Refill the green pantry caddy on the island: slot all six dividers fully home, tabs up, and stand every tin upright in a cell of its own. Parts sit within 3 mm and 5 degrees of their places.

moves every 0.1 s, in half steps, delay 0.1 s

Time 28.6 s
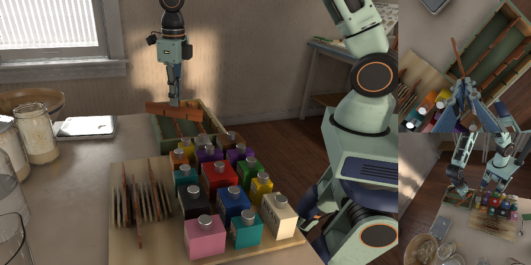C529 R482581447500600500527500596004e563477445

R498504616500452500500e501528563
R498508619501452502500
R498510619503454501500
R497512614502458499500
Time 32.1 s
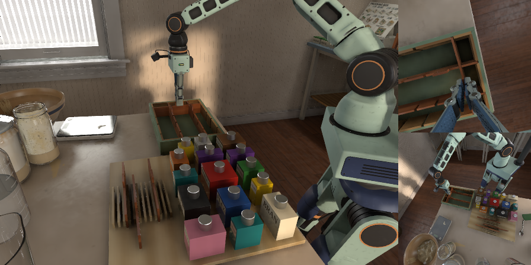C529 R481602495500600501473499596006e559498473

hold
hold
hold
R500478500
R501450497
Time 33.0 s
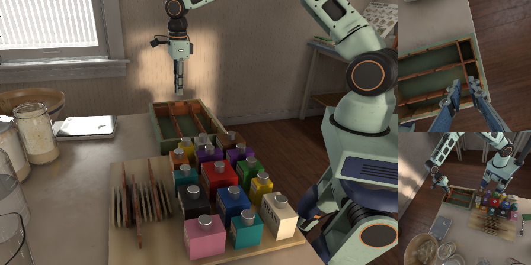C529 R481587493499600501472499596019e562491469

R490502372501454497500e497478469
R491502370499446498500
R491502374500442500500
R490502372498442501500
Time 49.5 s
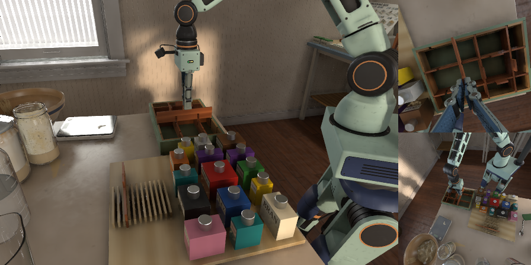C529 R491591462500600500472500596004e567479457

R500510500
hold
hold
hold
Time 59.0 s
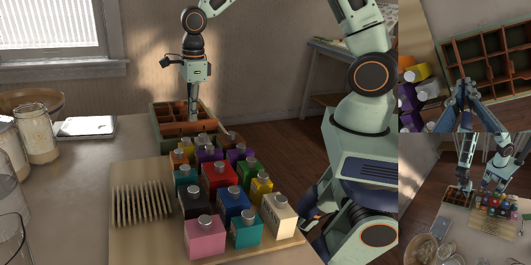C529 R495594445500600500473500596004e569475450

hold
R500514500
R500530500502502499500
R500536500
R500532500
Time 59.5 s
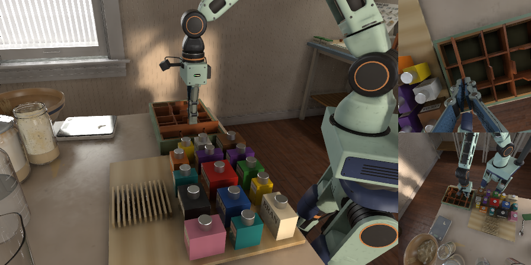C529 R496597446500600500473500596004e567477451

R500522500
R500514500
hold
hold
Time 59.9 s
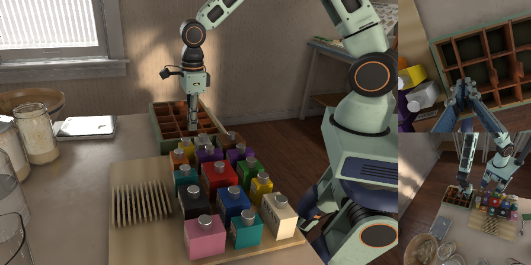C529 R495602446500600501473499596004e564478451

hold
R500502500500500500513
hold
hold
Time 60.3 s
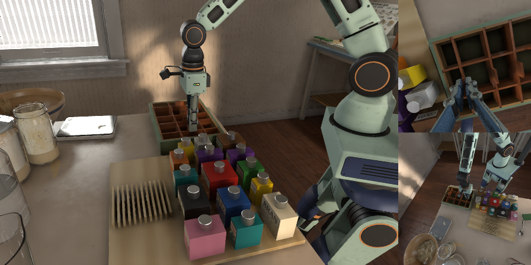C529 R495603446500600501473499596012e564479451

hold
hold
hold
R500478500
R499458494
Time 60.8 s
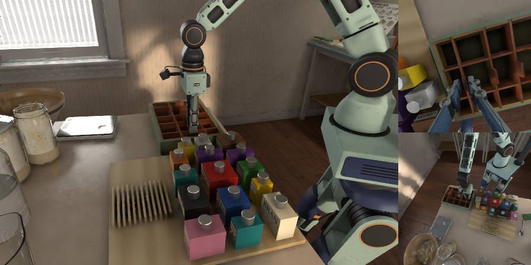C529 R496602446500600501473500596019e564479451

R498446459
R499448421500500500522
R496460394
R494476384
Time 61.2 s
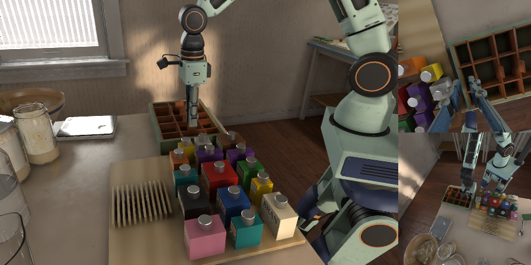C529 R495591434499600501473499596026e568474446

R495488381e483498464
R495494381497500499500
R495498381
R496498383
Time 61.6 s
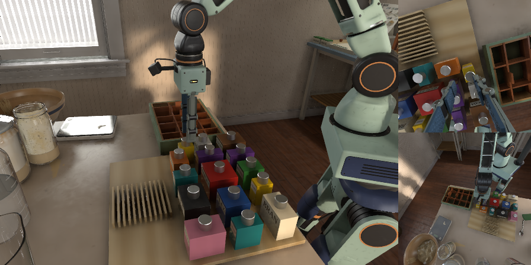C529 R494589408500600500473500596041e565473437

R497500387
R497502403
R497504434
R498506462
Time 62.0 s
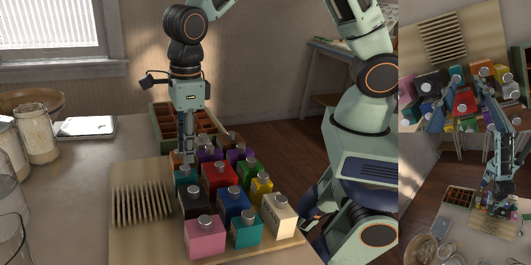C529 R493589385500600500473500596041e559475427

R500504484
hold
hold
hold
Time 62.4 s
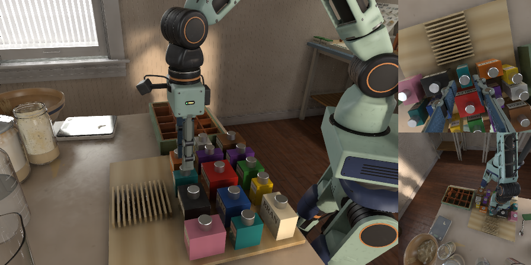C529 R493589382500600500473500596041e557476425

R498512501498498501500
R500524500
R500530500
R500528500
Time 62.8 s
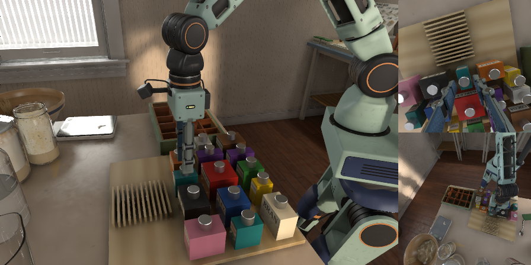C529 R493593382500600499472501596041e556477425

R500520500
hold
R500502500
R500500500500500500460
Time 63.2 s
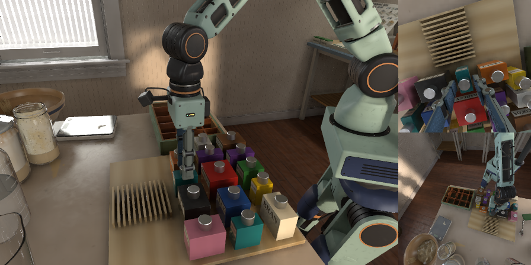C529 R493596382500600499472501596041e554479425

hold
hold
hold
hold
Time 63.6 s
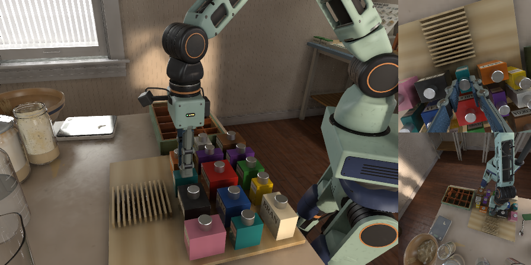C529 R493596382500600499472501596025e554479425

hold
hold
hold
R500478500
R499452503
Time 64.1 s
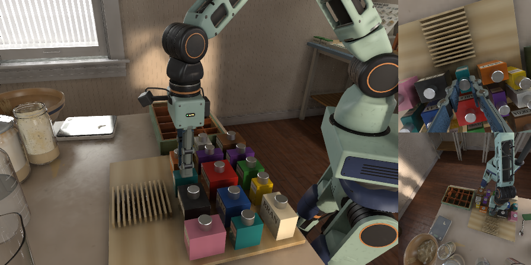C529 R493596382500600499472501596025e554479425

R497420511e533476512
R493404523e541474517
R485416556
R475440590
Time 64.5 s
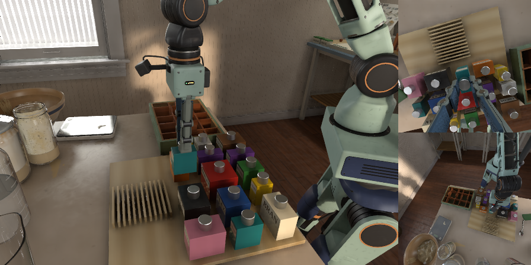C529 R492578386499600499472501596025e561474427

R469466610
R469482618
R469492618
R469498618
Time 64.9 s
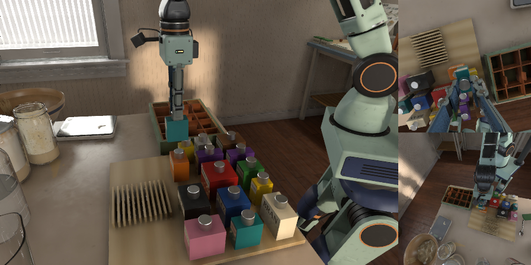C529 R487571407500600499472501596025e565472434

R469502618
R469502618e489522547
R469502618e485526549
R469504618e483530545
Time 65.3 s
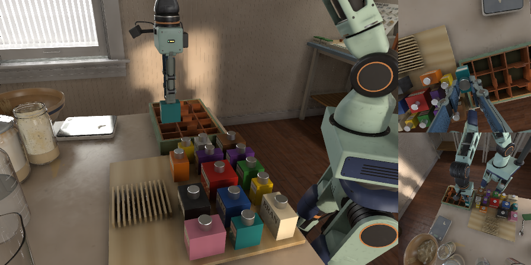C529 R479571436500600498472501596025e563476444

R468506616e479534543
R468506616e477538542
R467508619e475544543
R469512618503500501500e471552541
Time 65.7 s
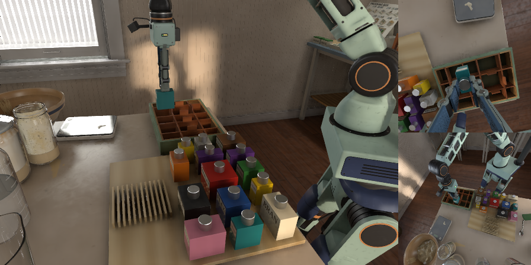C529 R472572461500600499472501596025e559484454

R469516618
R468520613
R470530600
R476540583
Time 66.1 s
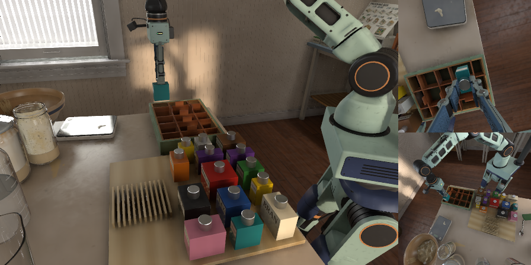C529 R465576486500600499472501596025e551498463

R485540549
R493534516
R500518500
hold
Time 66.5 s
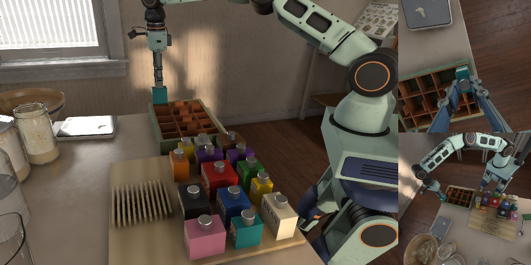C529 R463584495500600499472501596025e546509466

hold
hold
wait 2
R500506500
R502514499
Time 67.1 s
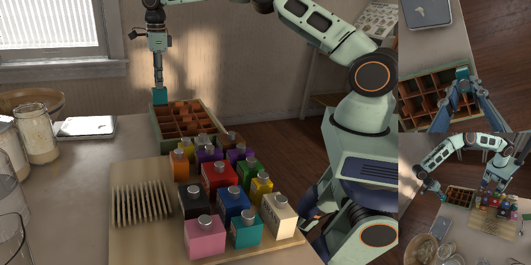C529 R463584495500600500473500596025e546508467

R502526499
R500532500
R500540500
R500542500
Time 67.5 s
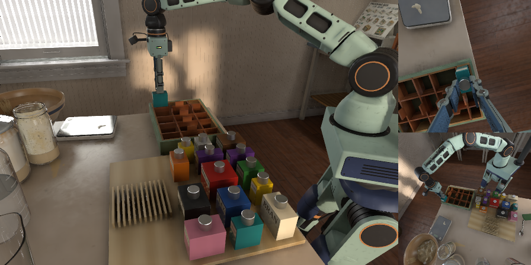C529 R463590495500600500473500596025e546509467

R500534500
R500518500
R500508500
R500502500
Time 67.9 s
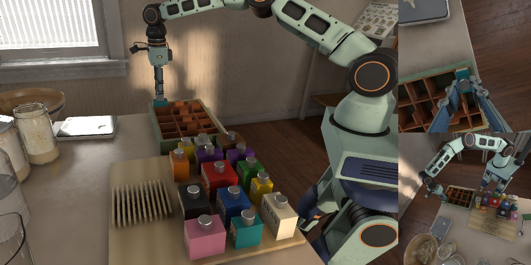C529 R463597495500600500473500596025e545511468

hold
hold
R500502500500500500516
hold
hold
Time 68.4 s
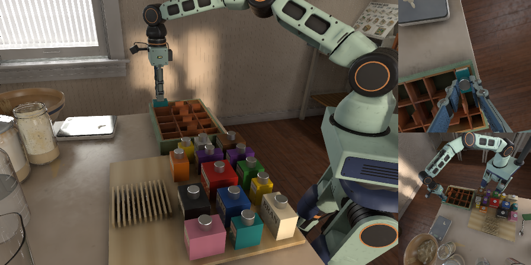C529 R463597495499600500473500596025e545511468

hold
hold
hold
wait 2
R500478500
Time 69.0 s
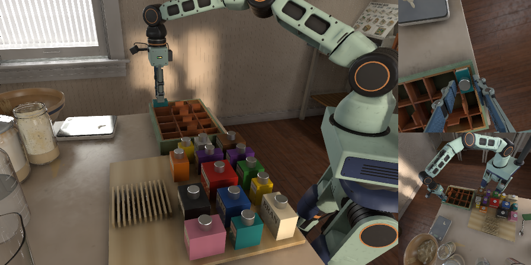C529 R463597495500600500473500596041e545511468

R501454497
R504428483
R510418466
R518440430e532436480
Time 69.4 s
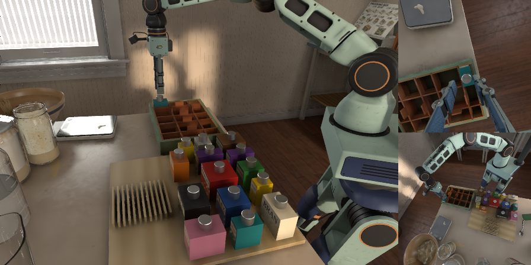C529 R464585493499600500473500596041e547507467

R526470397
R532490384
R535494380
R535498380
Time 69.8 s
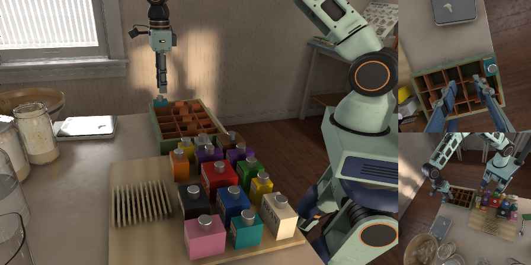C529 R470579471499600500472500596041e554492460

R533498381
R531500382
R530500381
R533500381e514474461
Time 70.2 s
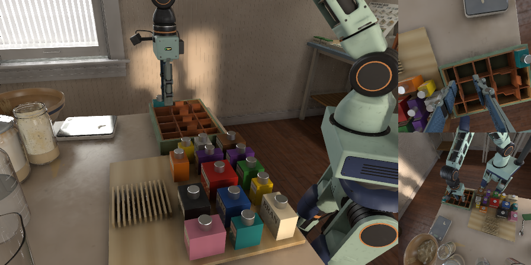C529 R477579445499600500472499596041e560481450

R533500381e512478462
R531502382e508482460
R531504382
R531504382
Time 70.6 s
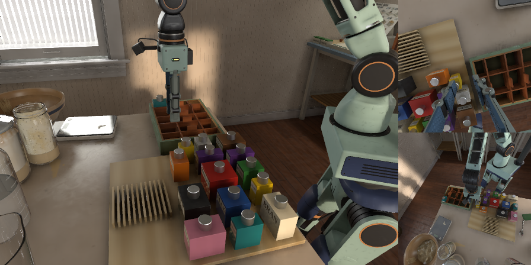C529 R484579419499600500472500596041e562476441

R533504381
R532506380
R531510382
R531512382
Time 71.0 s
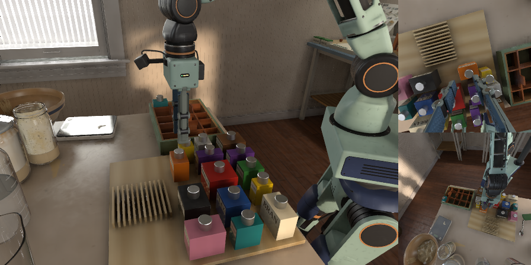C529 R491581393499600500472500596041e562474431

R530516385
R528522393
R523528408e476516465
R516528441e480516479
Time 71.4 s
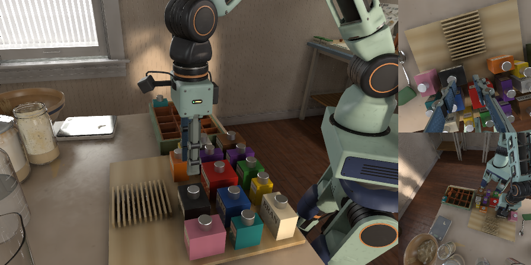C529 R497585369500600500472499596041e559475420

R508526471
R504516491
hold
hold
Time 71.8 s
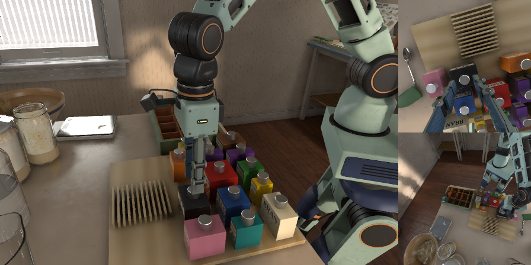C529 R499589363500600500472500596041e555478416

hold
R498512501
R497524499
R500528500
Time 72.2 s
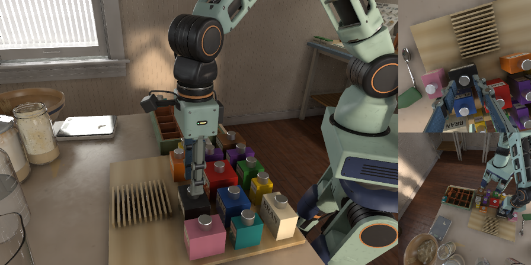C529 R499591363500600500472500596041e555478416

R500526500
R500518500
R500510500
hold
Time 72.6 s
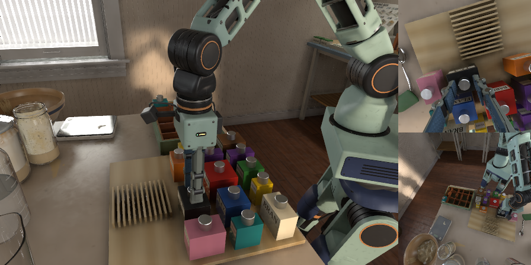C529 R499596363500600500472500596041e552480416

hold
R500500500498500501460
hold
hold
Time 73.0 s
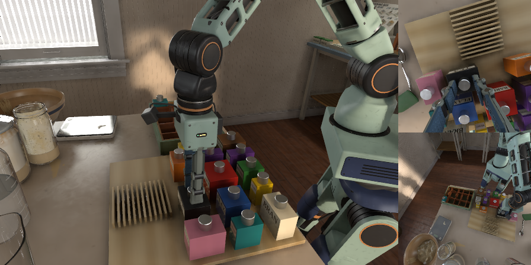C529 R499596363499600499472501596036e552480416

hold
hold
hold
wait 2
R500478500
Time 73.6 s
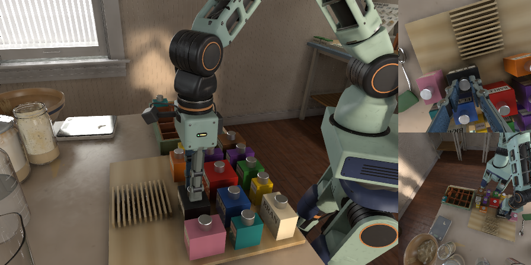C529 R499596363499600499472501596025e553480416

R499454503
R494426520
R488412545
R480426575
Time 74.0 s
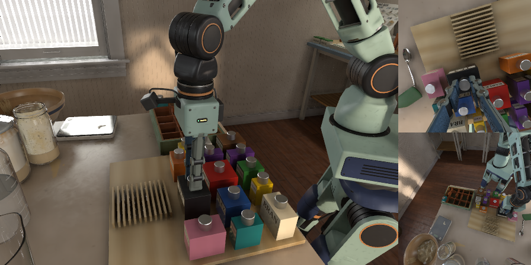C529 R498587365499600499472501596025e557476418

R473452598
R469476610e517492546
R469486618e510498548
R469494618
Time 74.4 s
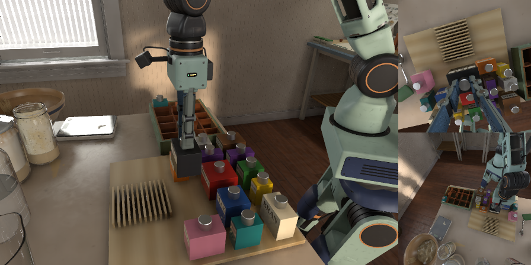C529 R493575384499600499472501596025e564472426

R470498615503500501500
R471500614
R470500615
R469500618
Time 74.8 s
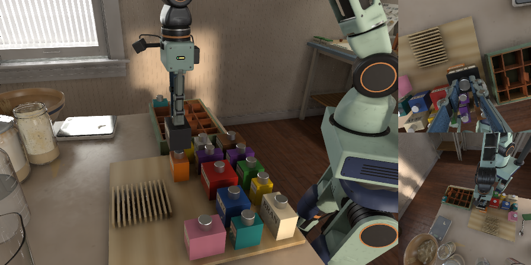C529 R486575410499600499472501596025e565473435

R469500618
R470502615
R468502613e485526549
R467502619
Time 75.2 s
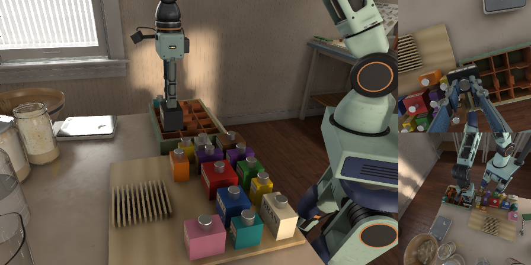C529 R480575435500600499472501596025e563477444

R469502618
R470502615
R468504613
R472508607
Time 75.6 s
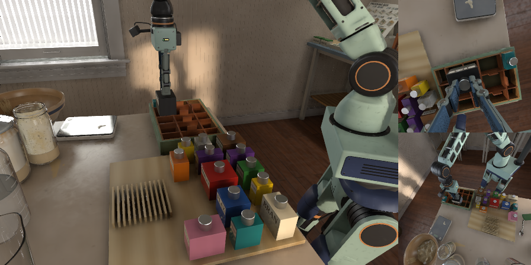C529 R473575460500600499472501596025e558485455

R476512595
R483518557
R493522523
R498514504
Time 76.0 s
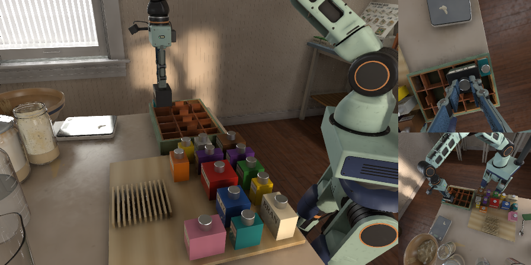C529 R468578480500600499472501596025e553494462

hold
hold
hold
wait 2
R502508499
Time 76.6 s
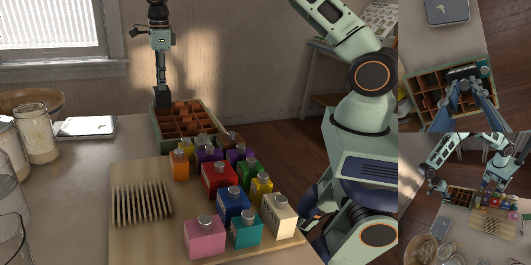C529 R467580480499600500472500596025e553495462

R502518499
R502528499
R500532500
R500536500
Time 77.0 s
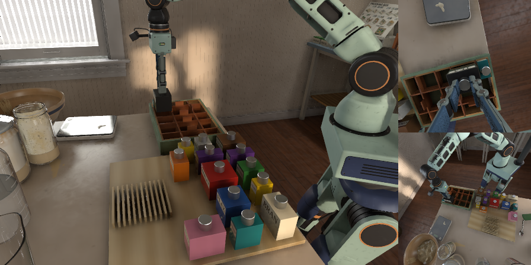C529 R467584480499600500472500596025e552495463

R500540500
R500542500
R500540500e496516512
R500530500
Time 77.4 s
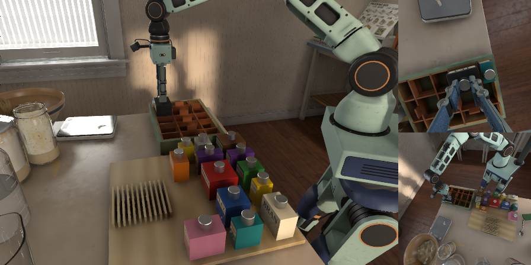C529 R467592480499600500472500596025e551498464

R501518502
hold
hold
R500502500
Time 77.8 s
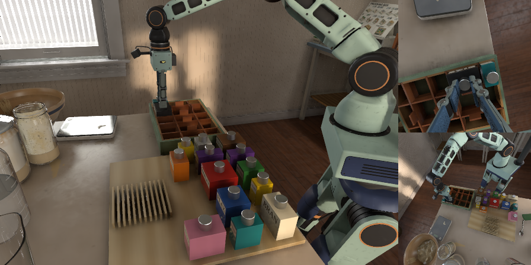C529 R467597480499600499472500596025e550500465

hold
R500502500500500500516
hold
hold
hold
